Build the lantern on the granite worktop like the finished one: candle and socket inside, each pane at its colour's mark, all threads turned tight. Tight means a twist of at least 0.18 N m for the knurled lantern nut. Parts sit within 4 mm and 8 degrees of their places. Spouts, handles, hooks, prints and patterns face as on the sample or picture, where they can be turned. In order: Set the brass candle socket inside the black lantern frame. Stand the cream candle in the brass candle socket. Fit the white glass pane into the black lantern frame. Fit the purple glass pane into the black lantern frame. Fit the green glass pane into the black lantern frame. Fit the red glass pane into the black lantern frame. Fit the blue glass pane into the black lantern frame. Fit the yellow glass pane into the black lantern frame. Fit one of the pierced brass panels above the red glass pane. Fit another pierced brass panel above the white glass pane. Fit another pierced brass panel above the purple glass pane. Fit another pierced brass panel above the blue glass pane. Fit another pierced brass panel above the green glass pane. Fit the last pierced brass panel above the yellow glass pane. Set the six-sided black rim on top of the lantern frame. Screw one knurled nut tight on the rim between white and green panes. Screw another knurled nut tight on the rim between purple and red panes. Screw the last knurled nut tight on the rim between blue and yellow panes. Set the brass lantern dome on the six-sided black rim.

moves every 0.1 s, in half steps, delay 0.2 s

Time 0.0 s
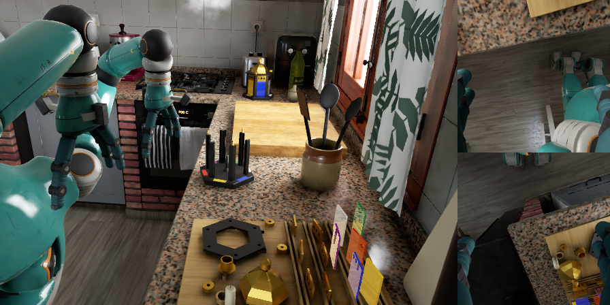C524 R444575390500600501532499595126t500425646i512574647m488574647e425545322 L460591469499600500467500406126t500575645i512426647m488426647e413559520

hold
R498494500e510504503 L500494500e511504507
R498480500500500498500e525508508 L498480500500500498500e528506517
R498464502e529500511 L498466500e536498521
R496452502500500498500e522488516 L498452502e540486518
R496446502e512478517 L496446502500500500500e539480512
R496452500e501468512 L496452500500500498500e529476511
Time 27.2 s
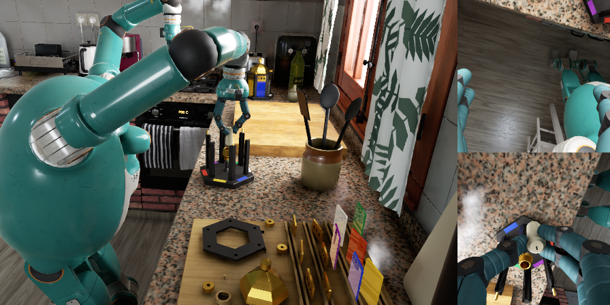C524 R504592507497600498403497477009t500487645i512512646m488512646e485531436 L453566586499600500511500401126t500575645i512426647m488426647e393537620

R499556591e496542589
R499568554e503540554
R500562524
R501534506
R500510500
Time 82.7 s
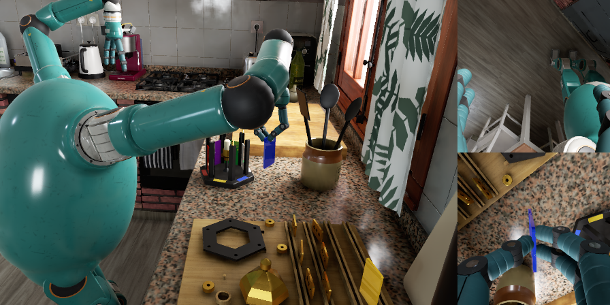C524 R528588483497600501418497557000t500492643i512508644m488507645e511547412 L401566593500600499557500418126t500575645i512426647m488426647e332537593

R454472603502516500500
R453478601502514500500
R457494593502512502500
R472520561502508502500
R487538529
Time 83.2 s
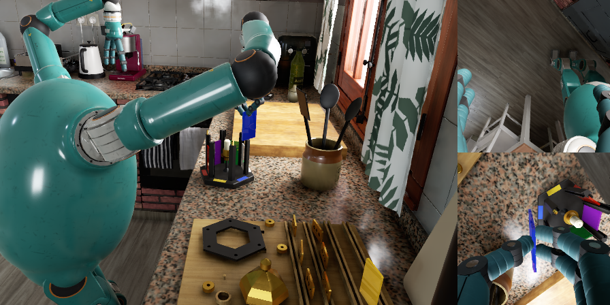C524 R515580512497600503429495570000t500492643i512508644m488507645e514539438 L401566593500600500557500418126t500575645i512426647m488426647e332537593

R497528508
R500510500
hold
hold
R500508500504498500500
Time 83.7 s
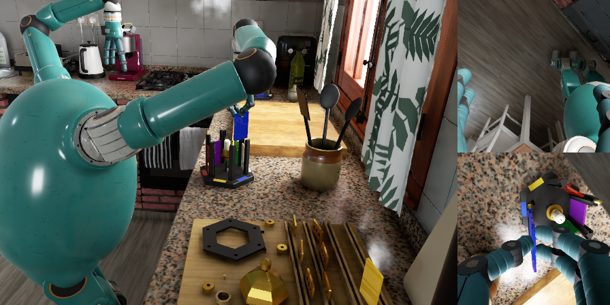C524 R511586521496600504432494573000t500492643i512508644m488507645e515540445 L401566593500600499557500418126t500575645i512426647m488426647e332537593

R502516500508494499500
R502522500
R500528498
R500548500
R500566500
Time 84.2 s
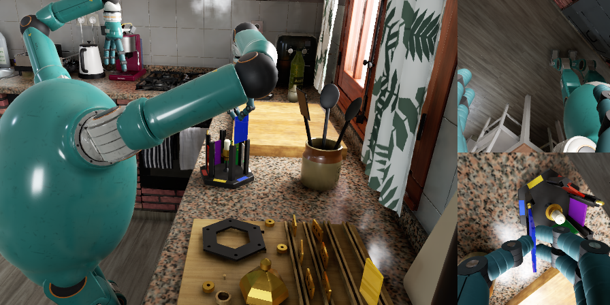C524 R511589521496600508429492570000t500492643i512508644m488507645e516542443 L401566593500600499557500418126t500575645i512426647m488426647e332537594

R500570500
R500558500
R500532500
R500510500
hold
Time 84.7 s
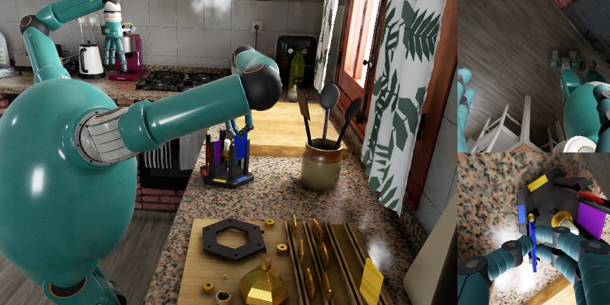C524 R511604521496600507430492571000t500492643i512508644m488507645e518549442 L401566593500600499557500418126t500575645i512426647m488426647e332537594

hold
Rt500512495i500490496m500488494
R502498502t500508497i500493498m500491496
Rt500505498i500495498m500493497
R502498504t500504499i500496499m500494498
R505500506t500503499i500497499m500495498
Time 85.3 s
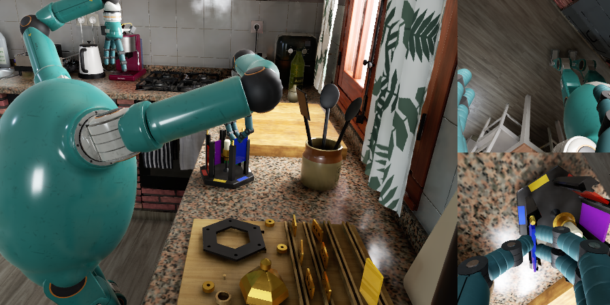C524 R511606521496600507430492571000t500492644i512508645m488507645e518549442 L401566593500600499557500418126t500575645i512426647m488426647e332537594

R509500509t500502499i500498499m500496498
R513500511t500501499i500499499
R515502513i500499500m500497499
R511510511t500502500e499496506
R505520506
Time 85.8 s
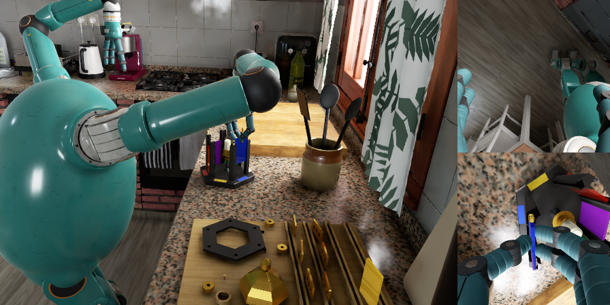C524 R512606522496600507429492570001t500490644i512509645m488508645e519549443 L401566593500600500557500418126t500575645i512426647m488426647e332537593

R502524502t500502500
R502524502
R502526502t500503499
R502526502
R500526502
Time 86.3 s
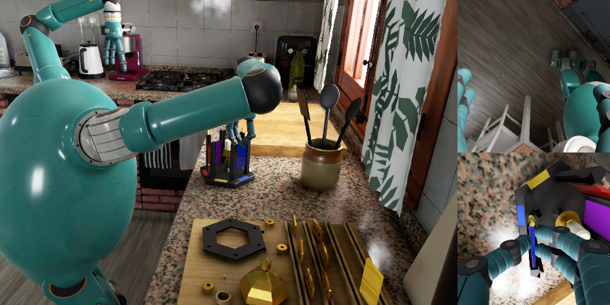C524 R513611523496600507430492571002t500490645i512509646m488508646e519550444 L401566593500600499557500418126t500575645i512426647m488426647e332537594

R500526502
R502526502
R500522502
R500514500
hold
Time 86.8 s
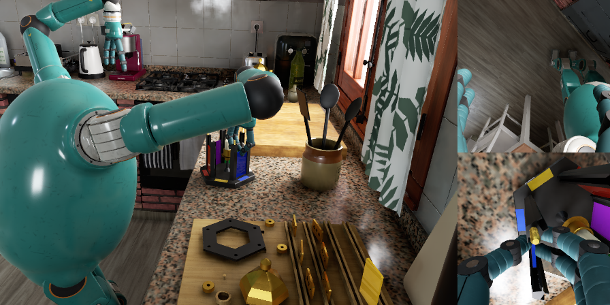C524 R513618523496600507430492570001t500490645i512509646m488508646e520553444 L401566593500600499557500418126t500575645i512426647m488426647e332537594

hold
R500502500t500501500m500498500
Rt500499500i500499500m500499500
R500500500t500498500i500502500m500502500
R500496500t500497500i500503500m500503500
R502478500t500496500i500505500m500504500
R502456498t500493500i500507500m500508500
R507426487500498500500i500507500
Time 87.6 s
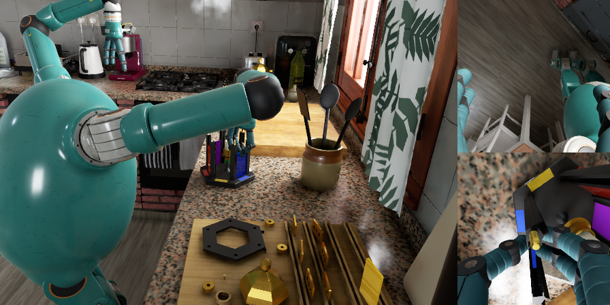C524 R513618523496600507430492571004t500488645i512510646m488509646e520554444 L401566593500600499557500418126t500575645i512426647m488426647e332537594

R515406472500494500500i500505501m500506500
R529416443500488500500i500503501
R540442416498484500500
R549474399498482500500t500499500
R554500392500480500500
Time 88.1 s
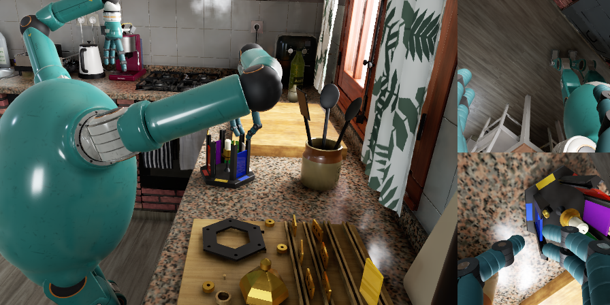C524 R517599517496600508426492567019t500481645i512517646m488517646e518547437 L401566593500600499557500418126t500575645i512426647m488426647e332537594

R554514392498478500500e479510410
R554518392498476500500
R552518393498474500500
R554520390498474500500
R554516392500472500500
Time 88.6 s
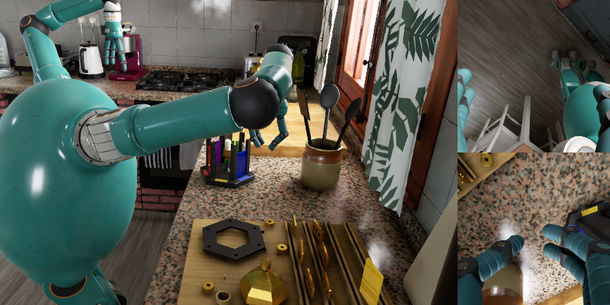C524 R531598488494600506414492551020t500481645i512518646m488518646e513549413 L401566593500600499557500418126t500575645i512426647m488426647e332537593

R554516392498472500500
R554518392498472500500
R554518392498472498500
R554518392498472498500
R552516393498472500500
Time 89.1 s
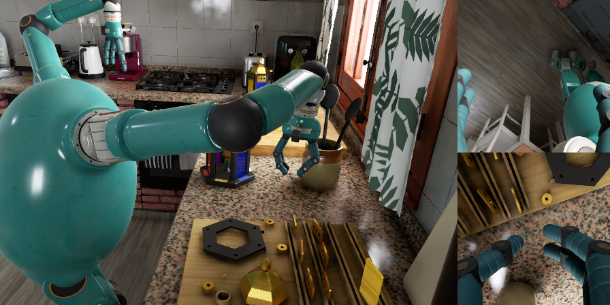C524 R545603457492600504404491528020t500481645i512518646m488518646e505553396 L401566593500600499557500418126t500575645i512426647m488426647e332537593

R552516393498472500500
R554518392500474498500
R554518392500476498500
R554516392498478500500
R552516395498480500500
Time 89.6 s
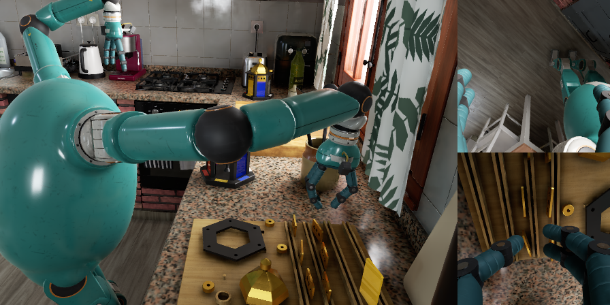C524 R560608427492600502400492503020t500481645i512518646m488518646e500555389 L401566593500600499557500418126t500575645i512426647m488426647e332537593

R550518397498482498500e518508518
R544514413498486498500
R534508436498490498500
R517504464
hold
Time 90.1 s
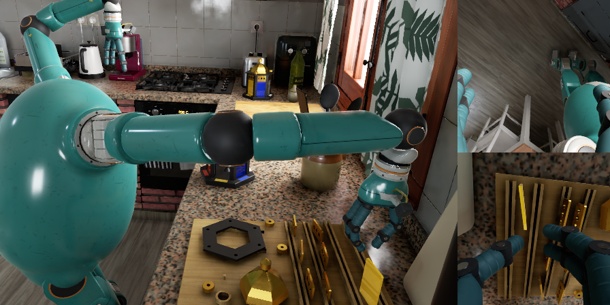C524 R573612399491600500401491486020t500481645i512518646m488518646e504558393 L401566593500600499557500418126t500575645i512426647m488426647e333538594

hold
hold
R502500502
hold
R500512500t500504500i500495500m500496500
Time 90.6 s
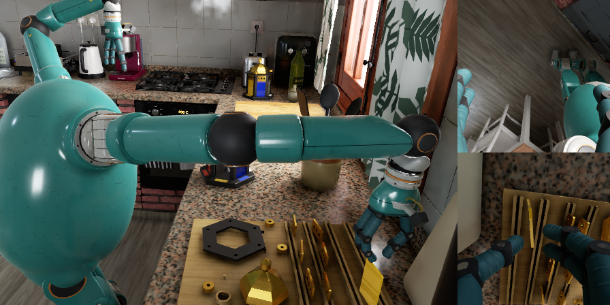C524 R575613395492600499402492484020t500481645i512518646m488518646e505559395 L401566593500600499557500418126t500575645i512426647m488426647e333538594

R500532500
R500544500502502500500
R500542500t500504500i500495500m500496500
R500530500500500500500t500504500i500495500m500496500
Ri500495500
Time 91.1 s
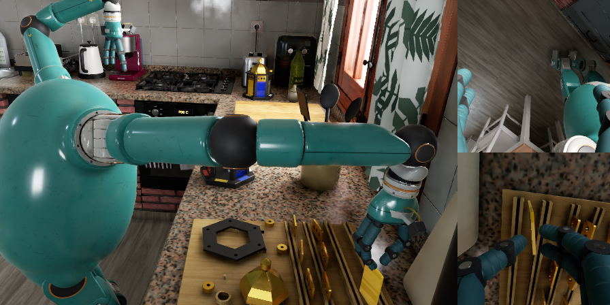C524 R575619395492600499402492485013t500484645i512514647m488515646e505560394 L401566593500600499557500418126t500575645i512426647m488426647e333538594

R500502500t500504500i500495500m500496500
Rt500504500i500495500m500496500
Rt500504500i500495500m500496500
Rt500499500i500500499m500496500
Rt500504498i500496498m500498499
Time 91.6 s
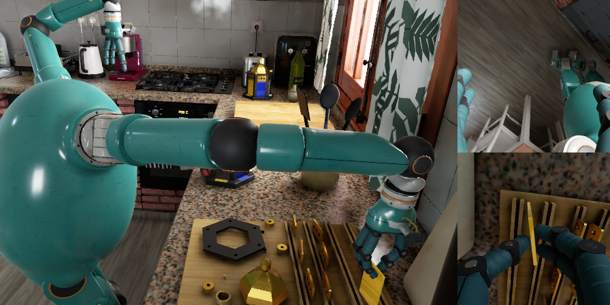C524 R576623395492600499402492485003t500489645i512508647m488510646e506561394 L401566593500600499557500418126t500575645i512426647m488426647e333538594

Rt500512494i500490495m500492496
Rt500520490i500485493m500488494
Rt500520489i500484492m500486493
Rt500519490
R500488500
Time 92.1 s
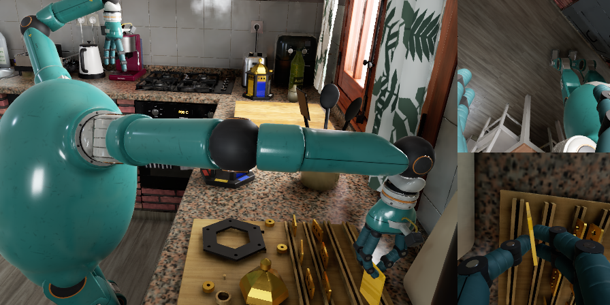C524 R576623395492600499402492485000t500491645i512506646m488508646e506561394 L401566593500600499557500418126t500575645i512426647m488426647e333538594

R500468500
R490454517500488500500
R469448551500466500500
R451452579500446500500
R441460594500430500500
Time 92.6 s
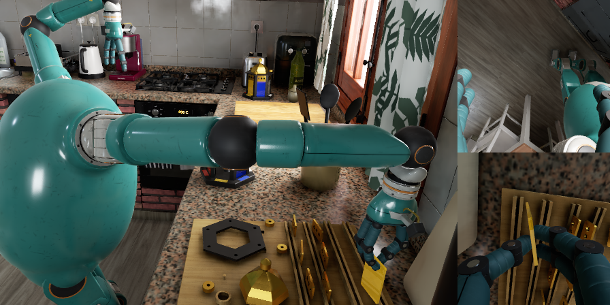C524 R575617396492600499402492481000t500491644i512506646m488507646e505559393 L401566593500600499557500418126t500575645i512426647m488426647e333538594

R437468598500418500500
R439472598502412502500
R443474594500410502500
R444476590500408502500
R446476586502408502500
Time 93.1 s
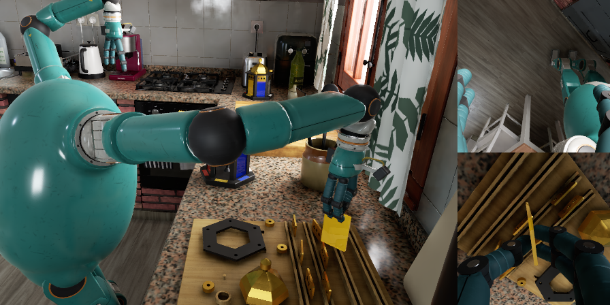C524 R560606421495600494436492424000t500491644i512506646m488507646e498555387 L401566593500600499557500418126t500575645i512426647m488426647e333538594

R450476581502408502500
R451476579500410502500e512488519
R451478579500408502500
R453478577502408502500
R451480575500408502500
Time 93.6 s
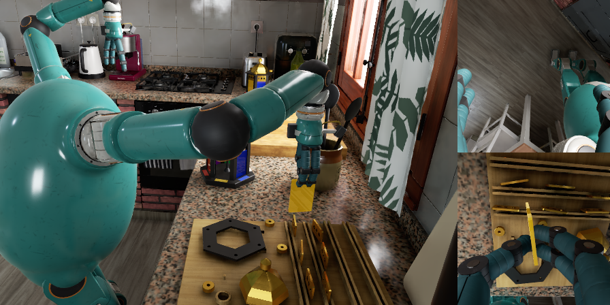C524 R545600444501600492517492402000t500491644i512506646m488507646e499553390 L401566593500600499557500418126t500575645i512426647m488426647e332538594

R453478573500410500500
R453478575502410500500
R453478575502410502500
R451478577500408502500e523486546
R451476577500408500500
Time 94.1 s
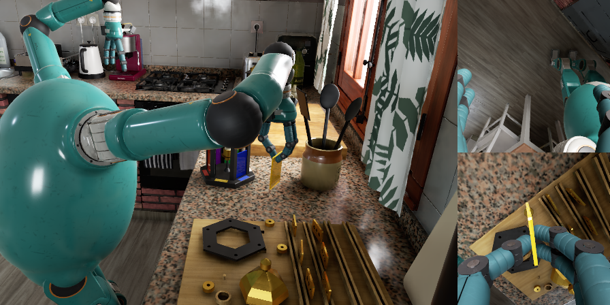C524 R533593465507600496586492450000t500491644i512506646m488507646e505551398 L401566593500600499557500418126t500575645i512426647m488426647e332537593

R449476579500408500500
R450476583500410502500
R446474588502408502500
R443472592502410500500e522488582
R439472596500412500500e517482593
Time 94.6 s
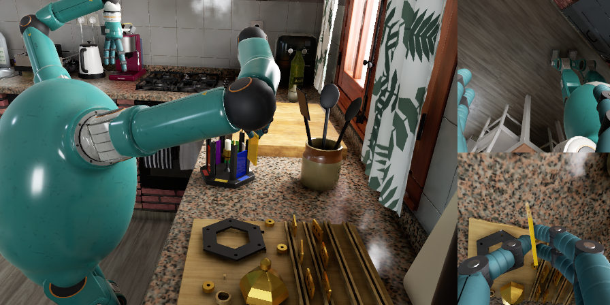C524 R519587487507600502594492534000t500491644i512506646m488507646e512548413 L401566593500600499557500418126t500575645i512426647m488426647e332537593

R439476600500418500500
R439486600500428500500
R451502579502448500500
R472532543502472502500
R489538515502490502500
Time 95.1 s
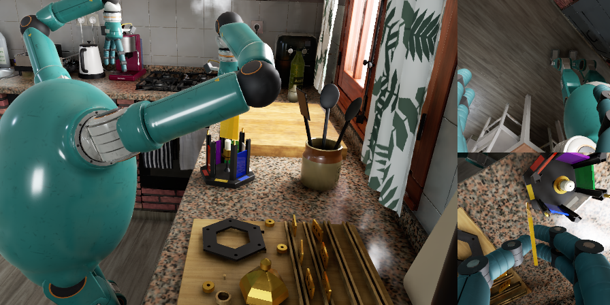C524 R502581514504600506541493591000t500491644i512506646m488507646e517545440 L401566593500600500557500418126t500575645i512426647m488426647e332538594

R498520502
hold
R500500500500500500500
hold
R504504500
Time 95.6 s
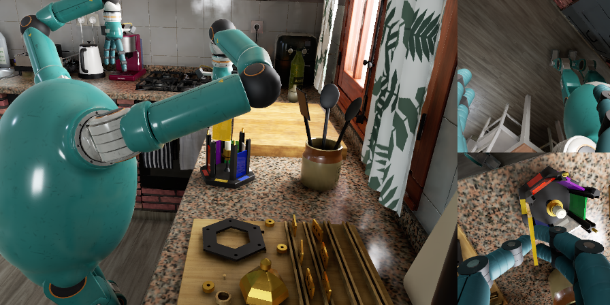C524 R499586520502600508529492595000t500491644i512506646m488507646e518548446 L401566593500600499557500418126t500575645i512426647m488426647e332538594

R508510501502502498500
R508516503
R504520502502502500500
R500534502
R500556500e505518493
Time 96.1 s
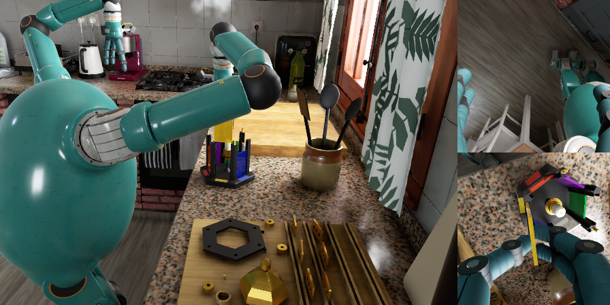C524 R500588520503600508529491595000t500491644i512506646m488507646e518549445 L401566593500600499557500418126t500575645i512426647m488426647e332538594

R500572500
R500580500
R500584500
R500582500
R500568500
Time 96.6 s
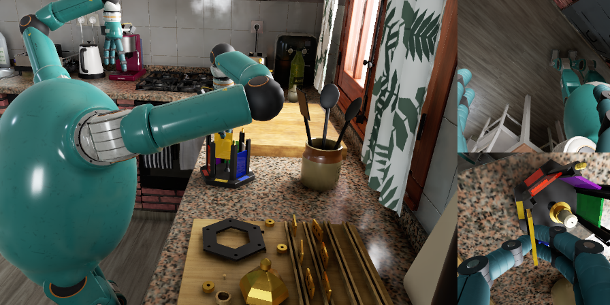C524 R500604520503600509530491595000t500491644i512506646m488507646e520556444 L401566593500600499557500418126t500575645i512426647m488426647e332537593

R498548500
R498526500
hold
hold
Rt500514494i500488495m500489495
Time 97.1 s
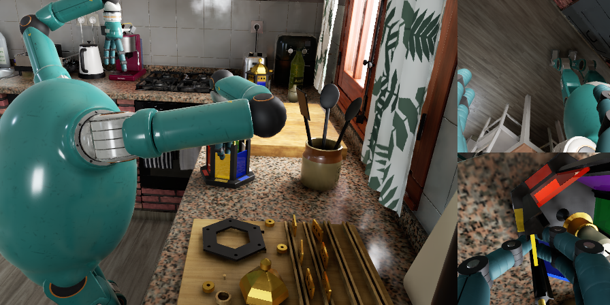C524 R500620520503600509530490595000t500491644i512506646m488507646e522564444 L401566593500600499557500418126t500575645i512426647m488426647e332537593

R500502500t500505498i500496498m500496498
R500500500t500499500i500501500m500501500
R500496500t500498500i500502500m500502500
R500480500t500497500i500503500m500503500
R502456498t500496500i500504500m500504500e494470499
R507422491500504500500t500491500i500510500m500508500
R516402482500510500500t500493500
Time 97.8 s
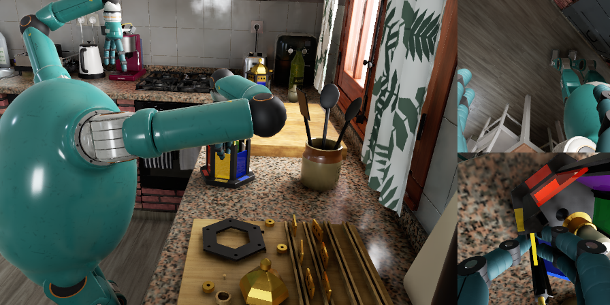C524 R500618520503600509530491595004t500489645i512508647m488510646e522563444 L401566593500600499557500418126t500575645i512426647m488426647e332537593

R534406461500520500500
R554426439498526500500
R569460421498532500500
R576492412500536500500t500500501m500501501e483496407
R580516410500540500500
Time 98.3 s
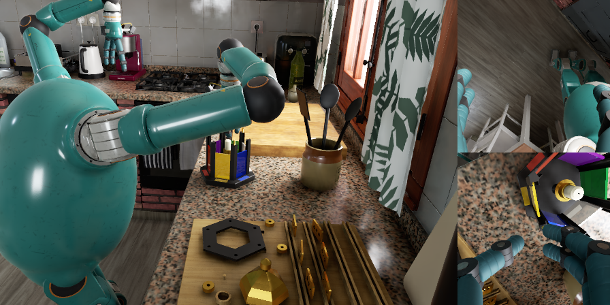C524 R507596512504600508542491590020t500481645i512518647m488517646e519553435 L401566593500600499557500418126t500575645i512426647m488426647e332537593

R578528410498542500500
R576540412498544500500
R572550417498544500500
R571556419500542500500
R571556419500542500500
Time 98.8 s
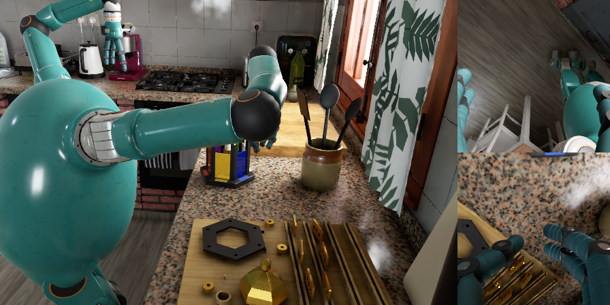C524 R528600487506600506573491568021t500481646i512518647m488518647e514555411 L401566593500600499557500418126t500575645i512426647m488426647e332538594

R571556419498540500500
R571556419498538500500
R571556419500534500500
R569556421500530498500e484504479
R556546434500522498500e493502489
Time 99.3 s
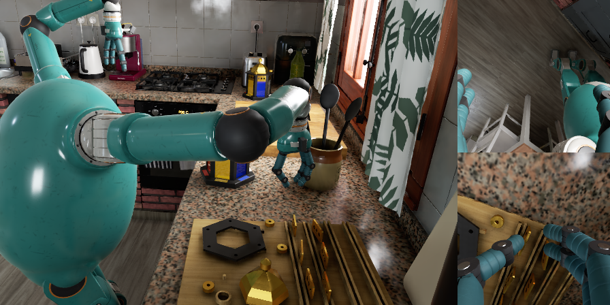C524 R548615465507600503594493535021t500481646i512518647m488518647e507558398 L401566593500600499557500418126t500575645i512426647m488426647e332538594

R542532452500514498500
R522518474
R507506493
R502500502500500500500
R500500502
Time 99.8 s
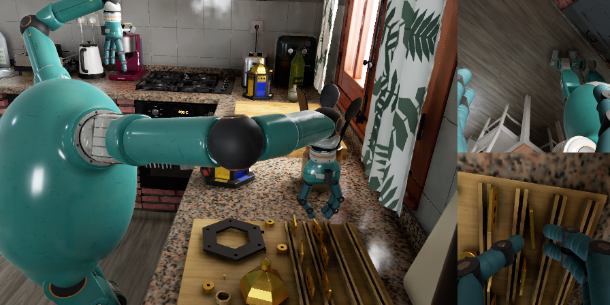C524 R561626449508600502598492517021t500481646i512518647m488518647e505560394 L401566593500600499557500418126t500575645i512426647m488426647e332537594

hold
R498504500t500505500i500496500m500495500
R498520500t500506500i500495500m500494500
R498540500t500506500i500495500m500494500
R498544500t500506500i500495500m500494500
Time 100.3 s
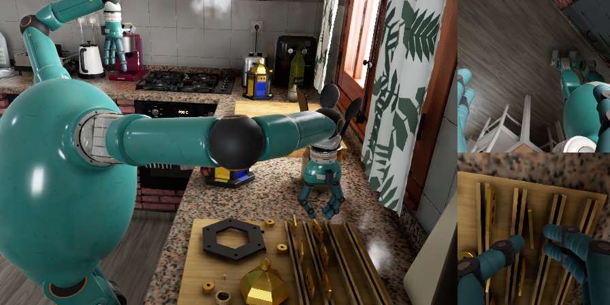C524 R561627449508600502598492517019t500482646i512518647m488518647e505560394 L401566593500600499557500418126t500575645i512426647m488426647e332537593

R500536500t500506500i500495500m500494500
R500520500t500506500i500495500m500494500
R500508500t500506500i500495500m500494500
Rt500501500i500495500m500499500
Rt500505498i500497499m500495498
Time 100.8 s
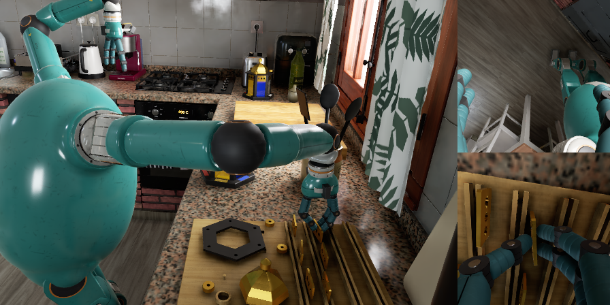C524 R561636449508600502598492517002t500491646i512510647m488509647e506562395 L401566593500600499557500418126t500575645i512426647m488426647e332537593

Rt500513493i500491495m500489494
Rt500521488i500486492m500483491
Rt500522487i500484492m500482491
Rt500521488
hold
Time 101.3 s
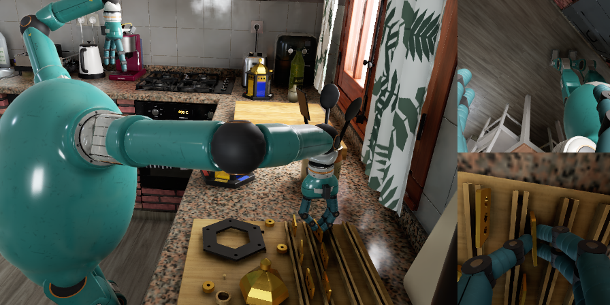C524 R561636449508600502598492517000t500493646i512508646m488508647e506562395 L401566593500600499557500418126t500575645i512426647m488426647e332537593

hold
R500480500
R495458507
R475444531
R451440555
R436442570500498500500
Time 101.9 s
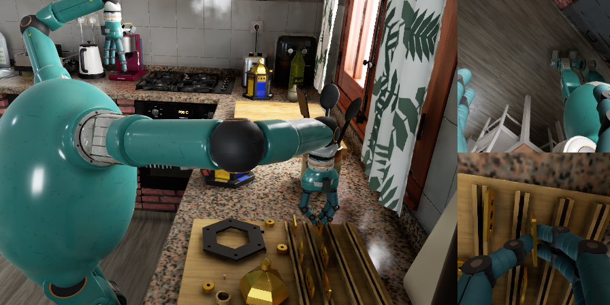C524 R560630450508600502598492517000t500493645i512508646m488508647e506561394 L401566593500600499557500418126t500575645i512426647m488426647e332537593

R429444579
R427446581500496500500e519488532
R429448581e522484542
R429448579500496502500e525486552
R427448579e525486556
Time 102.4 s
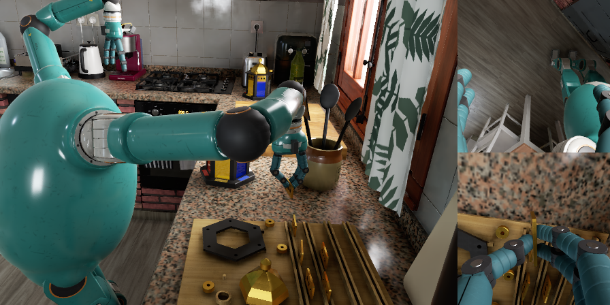C524 R542614471509600502598491519000t500493645i512508646m488508647e508558399 L401566593500600499557500418126t500575645i512426647m488426647e332537593

R427446579500498500500
R429446579500496500500
R429450581500496502500
R428452583500496502500
R426460583e511472591
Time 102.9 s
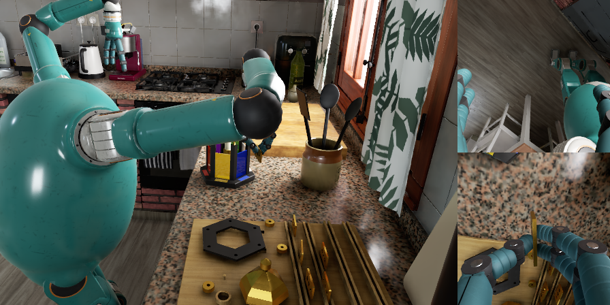C524 R522600493508600502597491522000t500493645i512508646m488508647e515554415 L401566593500600499557500418126t500575645i512426647m488426647e332537593

R424468586500498500500e503470596
R422480588500496500500e499478599
R420488588e492482603
R424510584500498502500e488490602
R431520577
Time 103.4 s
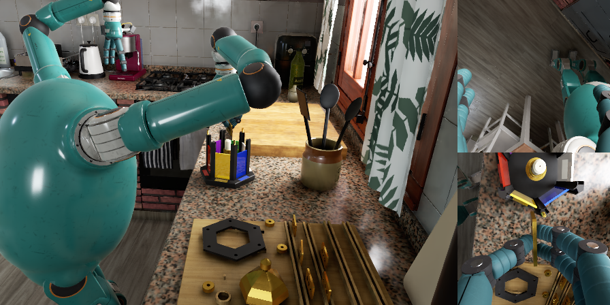C524 R501591516508600502596491525000t500493645i512508646m488508647e518547442 L401566593500600500557500418126t500575645i512426647m488426647e332537593

R455538551
R478544522
R494530505
R500510500502498500500
hold
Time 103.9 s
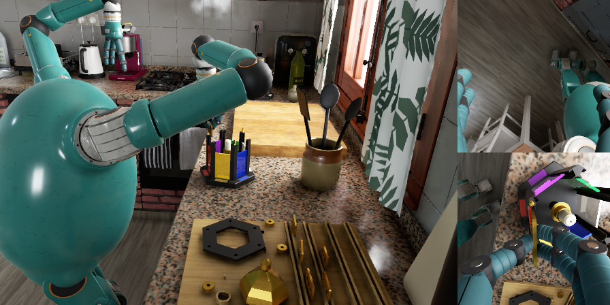C524 R488599531508600501596492526000t500493645i512508646m488508647e516548462 L401566593500600499557500418126t500575645i512426647m488426647e332537594

hold
R500506502500498500500
R500514502500496500500
R500518502
R500520500
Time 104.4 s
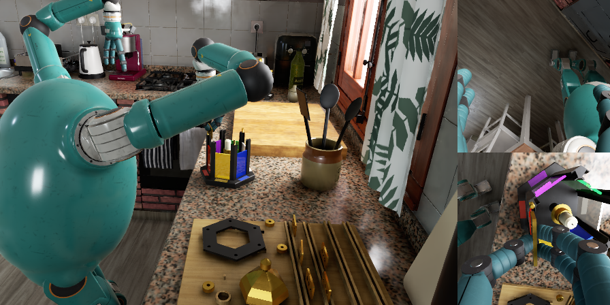C524 R489601531508600502596492527000t500493645i512508646m488508647e516549462 L401566593500600499557500418126t500575645i512426647m488426647e332537593

R500532500
R500542500
R498538500
R500526500
R500514500
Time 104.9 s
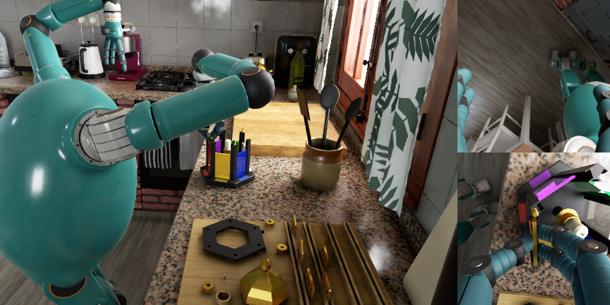C524 R489609531508600502596492528000t500493645i512508646m488508647e517553462 L401566593500600499557500418126t500575645i512426647m488426647e332537594

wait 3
Rt500510495i500492496m500491496
R500502500t500501500i500499500m500499500
R500500500t500498500i500501500m500501500
R500496500t500497500i500503500m500503500
R500482500t500497500i500504500m500504500
R504462496t500492500i500508500m500508500
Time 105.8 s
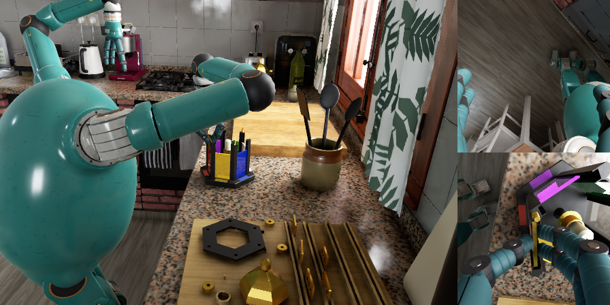C524 R489611531508600502596491528001t500492646i512510647m488509647e518555463 L401566593500600499557500418126t500575645i512426647m488426647e332537594

R518444474t500491500m500508500
R535442448500504500500
R553464423500506500500e508482411
R561490408498506500500e508494393
R567504403498508500500
